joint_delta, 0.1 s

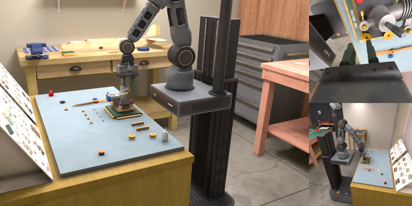R joints 7 4 141 11 36 78, 343 -13 124, 2 11 -99, 100 -7 1, 31. Torso joints 532. Base. Camera 852 1285 550, -42 -84 -34, -90 44 2

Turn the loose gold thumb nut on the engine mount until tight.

R496505524416472427500 B500500500
